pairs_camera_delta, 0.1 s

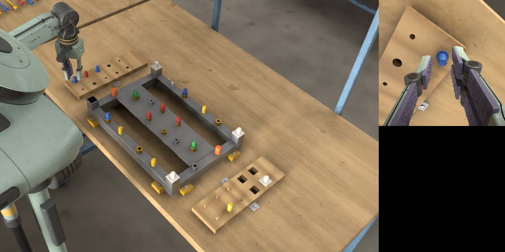R -417 -188 1628, -7 68 73, -97 -21 11, 26. Base. Camera 1146, 6 -68 -73

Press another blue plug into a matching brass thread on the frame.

position x=-1 y=+8 z=+9 rotation rx=+0.1 ry=+0.0 rz=+0.0 grip=-26
